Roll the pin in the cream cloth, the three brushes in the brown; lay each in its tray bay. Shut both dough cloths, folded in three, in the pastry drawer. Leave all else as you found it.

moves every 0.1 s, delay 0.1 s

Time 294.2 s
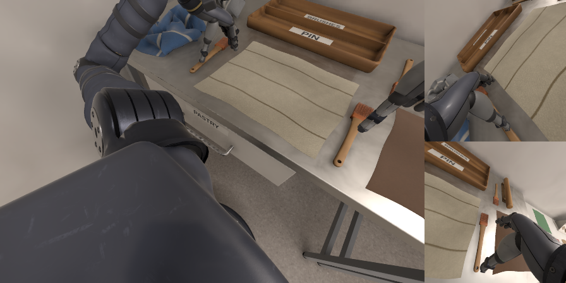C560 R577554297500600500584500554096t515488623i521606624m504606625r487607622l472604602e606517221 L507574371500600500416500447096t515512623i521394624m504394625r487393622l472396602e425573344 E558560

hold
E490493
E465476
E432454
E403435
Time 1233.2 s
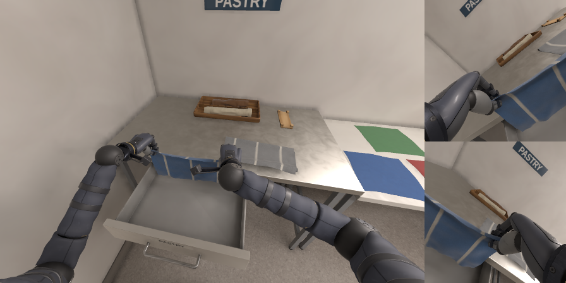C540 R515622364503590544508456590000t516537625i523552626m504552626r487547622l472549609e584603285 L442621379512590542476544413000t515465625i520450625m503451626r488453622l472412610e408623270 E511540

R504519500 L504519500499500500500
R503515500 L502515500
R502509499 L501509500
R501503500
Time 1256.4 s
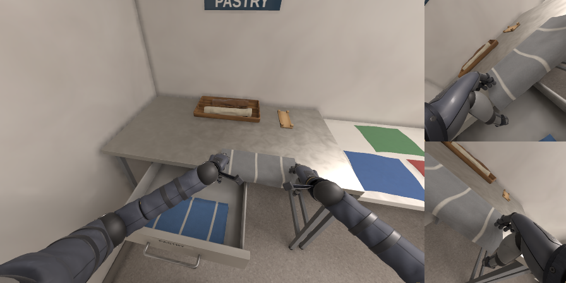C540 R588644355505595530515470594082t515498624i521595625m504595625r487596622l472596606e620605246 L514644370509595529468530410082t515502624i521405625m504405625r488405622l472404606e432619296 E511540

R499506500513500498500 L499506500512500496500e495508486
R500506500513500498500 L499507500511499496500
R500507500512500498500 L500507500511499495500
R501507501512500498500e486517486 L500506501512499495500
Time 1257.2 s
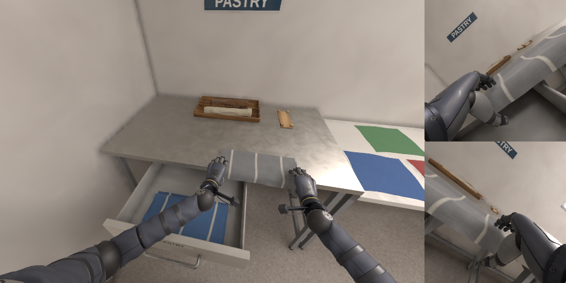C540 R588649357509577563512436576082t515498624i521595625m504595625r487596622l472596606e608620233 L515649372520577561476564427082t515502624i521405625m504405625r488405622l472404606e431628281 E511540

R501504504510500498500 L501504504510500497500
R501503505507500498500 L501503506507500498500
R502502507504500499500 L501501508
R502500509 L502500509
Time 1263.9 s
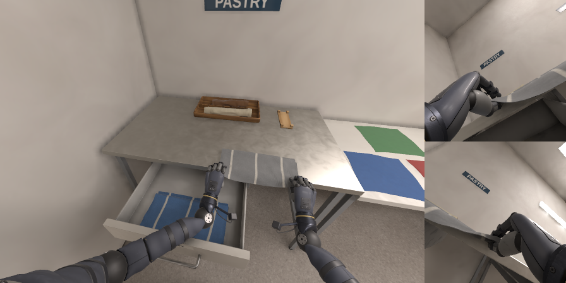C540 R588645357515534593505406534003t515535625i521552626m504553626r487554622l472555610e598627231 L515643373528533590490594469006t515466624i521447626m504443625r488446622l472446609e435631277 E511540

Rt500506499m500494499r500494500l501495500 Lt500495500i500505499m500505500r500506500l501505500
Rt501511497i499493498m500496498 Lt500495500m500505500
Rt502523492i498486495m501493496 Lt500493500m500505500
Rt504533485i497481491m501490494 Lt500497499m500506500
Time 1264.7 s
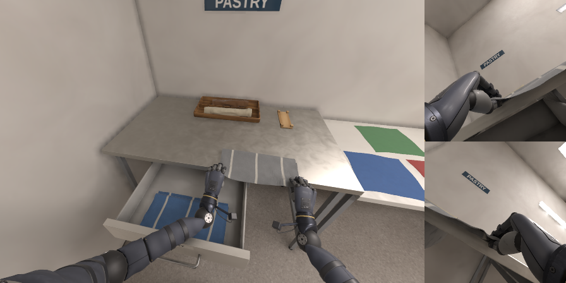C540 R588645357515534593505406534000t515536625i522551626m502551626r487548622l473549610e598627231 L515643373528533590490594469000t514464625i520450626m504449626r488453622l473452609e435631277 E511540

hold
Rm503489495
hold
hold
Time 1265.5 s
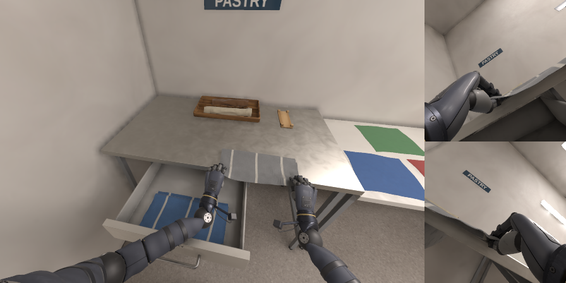C540 R588643357514537592506407537000t515536626i522551626m504551627r487548622l473549610e597627229 L515644372529537588489593465000t514461625i522449626m505448626r488453622l473452609e434631276 E511540

R502490503494500501500 L500494502493500502500
R502490504494500501500 L500493503493500502500
R501491504494500501500 L501491503494500502500
R501491503494500501500 L501491503495499502500
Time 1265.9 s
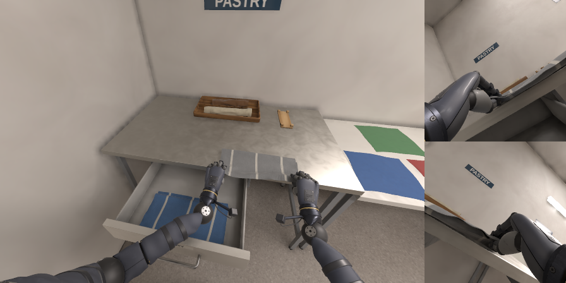C540 R588639359513546588507411545000t515536626i522551626m503551627r487548622l473549610e595629228 L515641373527547584486588455000t514461625i522449626m505448626r488453622l473452609e434632273 E511540

R501491503494500501500e483507500 L500491503495499502500
R501489504495499501500e491503502 L500490504494500502500e506502497
R500487505496499500500e510495505 L501490504494500502500e505501500
R500489504495499500500e527488506 L501490504495499502500e503499504
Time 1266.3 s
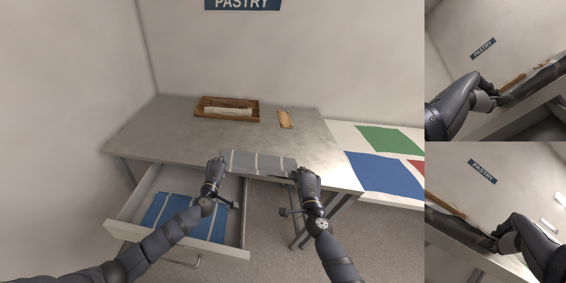C540 R589635360511553584508415552000t515536626i522551626m503551627r487548622l473549610e589632227 L515637375525555579484583447000t514461625i522449626m505448626r488453622l473452609e437633272 E511540

R501494502495500501500 L501491504496499501500
R501497501496500501500 L501493503497500501500
R500498501
hold
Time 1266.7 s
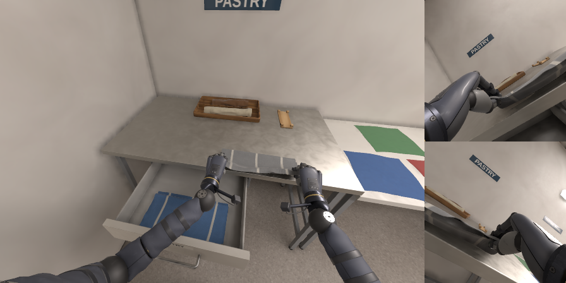C540 R589633361511558581508419558000t515536626i522551626m503551627r487548622l473549610e598627230 L516634376524560576482580443000t514461625i522449626m505448626r488453622l473452609e437632274 E511540

hold
hold
hold
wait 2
R500494500498500500500 L500494500498499500500
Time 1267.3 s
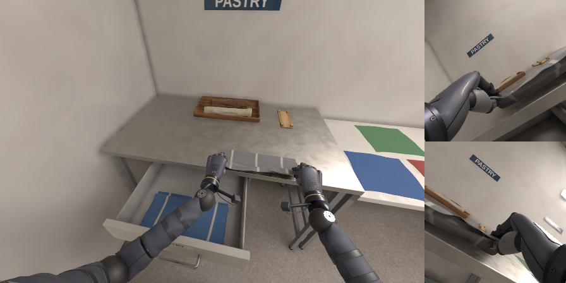C540 R589633361510558580508419558000t515536626i522551626m503551627r487548622l473549610e599627230 L516634376524560577482580443000t514461625i522449626m505448626r488453622l473452609e437632274 E511540

R501487500496500500500 L500487500496499501500
R502482500494499500500 L500480501495500502500
R501479500492499501500 L500476501493500502500
R501476499491499501500 L499474501492500502500
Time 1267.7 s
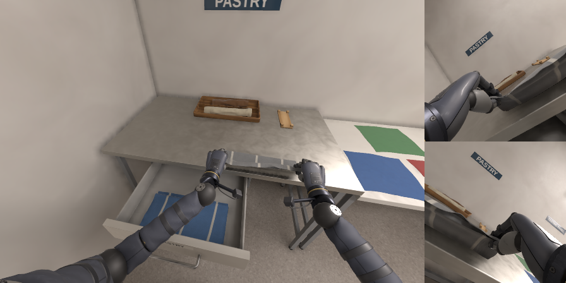C540 R589627361510564576508423563000t515536626i522551626m503551627r487548622l473549610e608620233 L515628376522565573481576438000t514461625i522449626m505448626r488453622l473452609e436630278 E511540

R501476499490499501500 L499475500492500503500
R500477499490499501500 L499475500492500503500
R499477497491499501500 L498475499492499503500
R496476494491499501500e518472511 L494475496492499502500e498487519
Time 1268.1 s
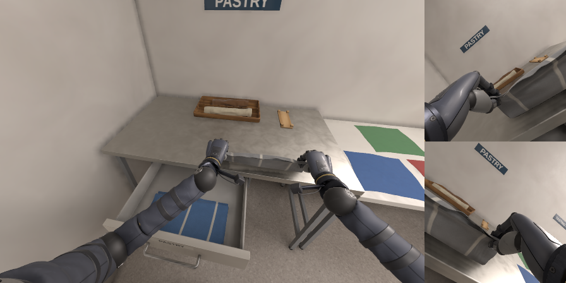C540 R589617361508574566508433574000t515536626i522551626m503551627r487548622l473549610e620607239 L515617376519574564479567429000t514461625i522449626m505448626r488453622l473452609e435625287 E511540

R492474491491498501500 L491475492492499502500
R488476490491498501500 L488477490492499503500
R486482491492498501500 L486481490492499503500
R485490494494498501500 L485490493493500502500
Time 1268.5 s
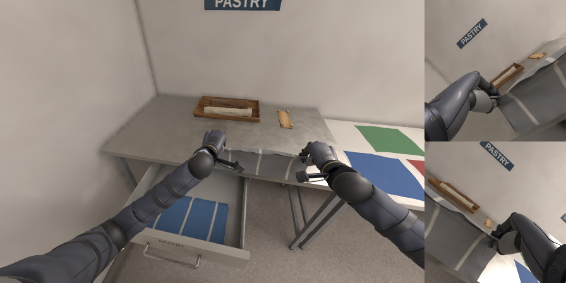C540 R585607356506583556508444582000t515536626i522551626m503551627r487548622l473549610e627597244 L511607372515582555478557421000t514461625i522449626m505448626r488453622l473452609e434621294 E511540

R485496497495499500500 L485497497496500501500
R482499499497500500500 L482499499497500501500
R480500499498500500500 L479500500
R477500500498500500500 L477500501498500500500
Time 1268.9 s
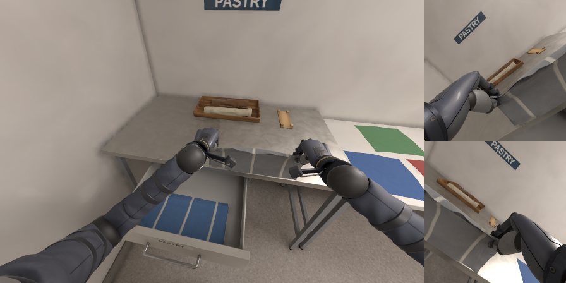C540 R577606355504586551507449586000t515536626i522551626m503551627r487548622l473549610e625596248 L503606370514586549477551417000t514461625i522449626m505448626r488453622l473452609e429618295 E511540

R475500501498500500500 L475500501
R474500502 L473501502498499501500
R473500503498500501500e485506519 L472501502e475492495
R472501503e484505520 L472501503498500501500
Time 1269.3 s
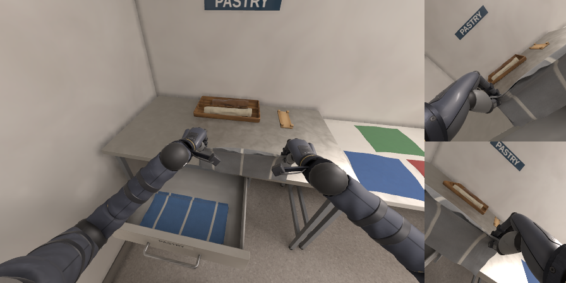C540 R566606355504587549507451587000t515536626i522551626m503551627r487548622l473549610e619600256 L492606371513587547477549416000t514461625i522449626m505448626r488453622l473452609e421617293 E511540

R472501503498500500500 L472501504
R472501504 L472501504498500500500
R473501504498500500500 L473501504
R475501504 L474501505499500501500
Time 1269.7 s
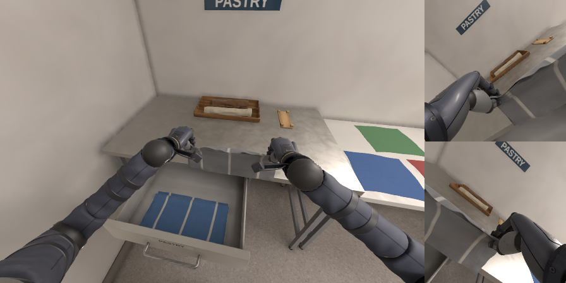C540 R554607357504589546507454588000t515536626i522551626m503551627r487548622l473549610e611603264 L480607372513589545477547415000t514461625i522449626m505448626r488453622l473452609e410613290 E511540

R476501505499500500500 L475502505
R475503505 L475502505499500501500
R474503505499500500500 L474503505
R474504505e481501515 L473505505499500500500
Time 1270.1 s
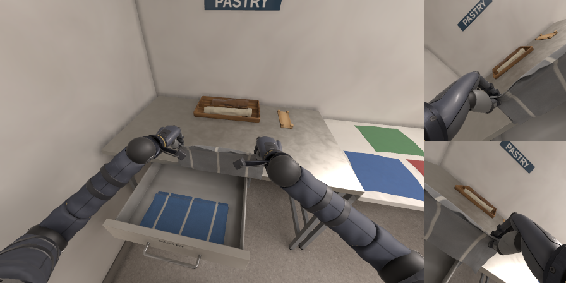C540 R543608359504590544507455589000t515536626i522551626m503551627r487548622l473549610e602605272 L469607374512589544476545414000t514461625i522449626m505448626r488453622l473452609e401610286 E511540

R474505506499500500500 L473506506499500500500
R474507505 L474507506499500500500
R476507505499500501500 L476507505499500501500
R478508504 L478508504499500501500
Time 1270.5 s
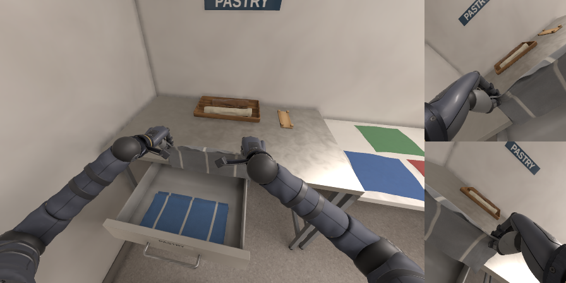C540 R531610361504590543507457590000t515536626i522551626m503551627r487548622l473549610e593606278 L457610377512590542476544413000t514461625i522449626m505448626r488453622l473452609e393605281 E511540

R481509504499499500500 L480509504
R484511503 L483510503499500500500
R487512503 L486512503
R489515503 L488515503
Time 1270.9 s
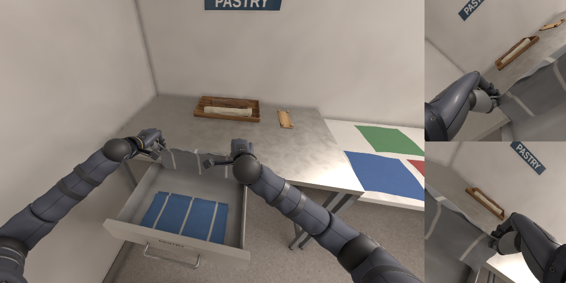C540 R523615363504591542507458591000t515536626i522551626m503551627r487548622l473549610e586608280 L449615378512591541476542413000t514461625i522449626m505448626r488453622l473452609e388602278 E511540

R490519503e493504499 L490519503
R491523502e494505497 L491523503
R493524502e494507495 L493525503
R496521502e496507495 L496521502
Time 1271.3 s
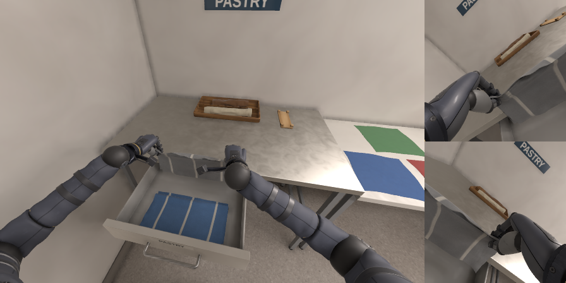C540 R519624365504591542507458591000t515536626i522551626m503551627r487548622l473549610e582611280 L445624380512591541476542413000t514461625i522449626m505448626r488453622l473452609e387603274 E511540

R498516501e497505497 L498515501
R499508500e499502498 L499508500
hold
hold
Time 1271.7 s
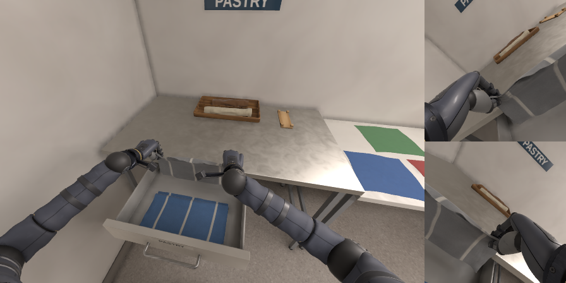C540 R518629365504591542507458590000t515536626i522551626m503551627r487548622l473549610e581613278 L444629380512591541476542413000t514461625i522449626m505448626r488453622l473452609e388605273 E511540

hold
L500500500
hold
hold
hold
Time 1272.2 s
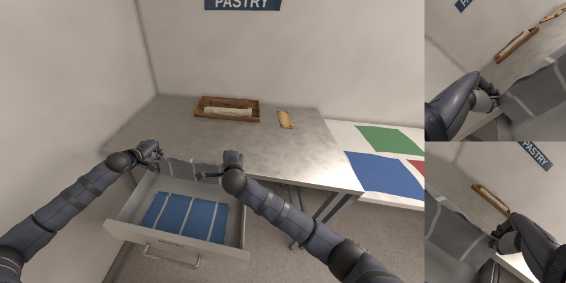C540 R518629365504591542507458590000t515536626i522551626m503551627r487548622l473549610e581613278 L444630380511591541476542413000t514461625i522449626m505448626r488453622l473452609e388605273 E511540

hold
R500503498 L499503498
R500507496 L499506496
R499511494 L499510494
R499513492 L498512492
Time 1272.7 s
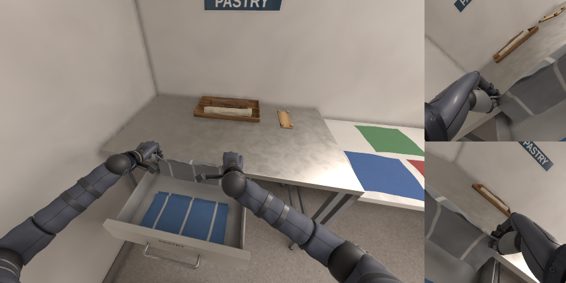C540 R518631364504591542507458590000t515536626i522551626m503551627r487548622l473549610e581613277 L443631379511591541476542413000t514461625i522449626m505448626r488453622l473452609e388605272 E511540

R498513491500501500500 L498513491
R498513490 L498512491
R498513490 L498513490
R498512490 L498513489
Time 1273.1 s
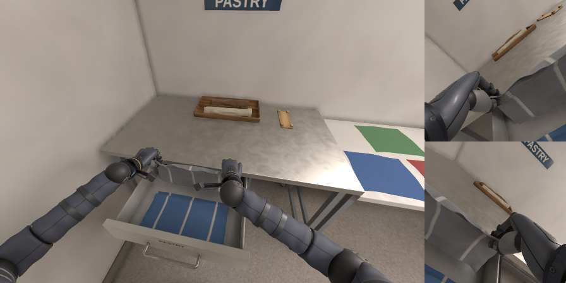C540 R517637360504591542508458590000t515536626i522551626m503551627r487548622l473549610e580617274 L443637375512591541476542413000t514461625i522449626m505448626r488453622l473452609e388607267 E511540

R498512489 L497512489
R498511488 L497511489
R498511487e503504493 L498511488
R499511488 L498511488
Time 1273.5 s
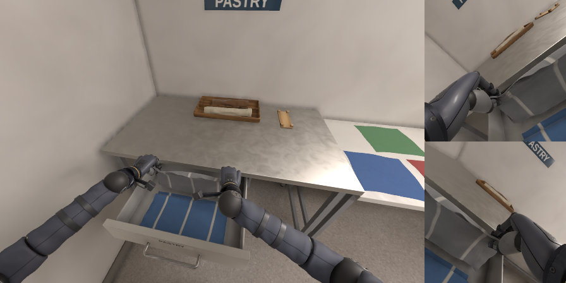C540 R515643355504591542508458590000t515536626i522551626m503551627r487548622l473549610e580620270 L441643370511591541476542413000t514461625i522449626m505448626r488453622l473452609e387608262 E511540

R498512488 L498511488499500501500
R498511488499500501500 L497511488498500501500
R498510488498500501500 L497511488498500501500
R497511488498500500500 L497511488498500501500
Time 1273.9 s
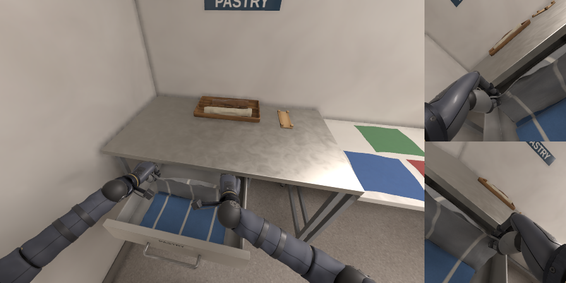C540 R515648350503591541508459591000t515536626i522551626m503551627r487548622l473549610e581622266 L440648365511591539475541412000t514461625i522449626m505448626r488453622l473452609e387609257 E511540

R497511488498500500500 L497511488
R498511488498500500500 L497510488498500500500
R498511488497500500500 L498510488497500501500
R498510488 L498510488
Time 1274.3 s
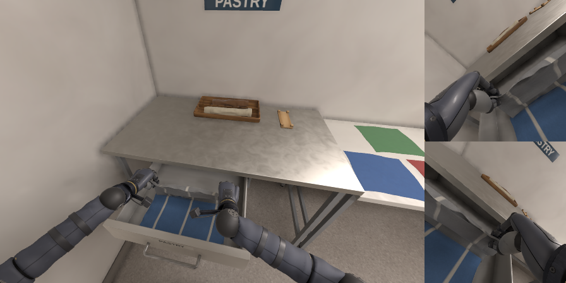C540 R513653344503592538508462592000t515536626i522551626m503551627r487548622l473549610e581624263 L439652360510593537475538411000t514461625i522449626m505448626r488453622l473452609e386609253 E511540

R498510487498500500500e502502495 L497510488498500501500
R498510487497500500500 L497510487497500501500
R498509488496500501500 L497510487497500501500
R498509488496500501500 L497510488496500501500e494494497
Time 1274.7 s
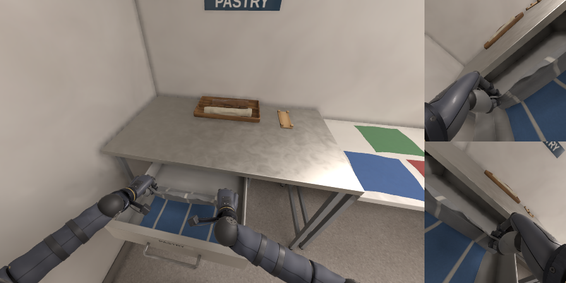C540 R512657339503594534508466594000t515536626i522551626m503551627r487548622l473549610e581625261 L438657354509594533475534410000t514461625i522449626m505448626r488453622l473452609e386609249 E511540

R498509487496500500500 L498509488496500501500
R497510487496500500500 L498509487496500501500
R497509487496500500500 L497509487496500501500
R498509487496499500500 L497509487496500501500
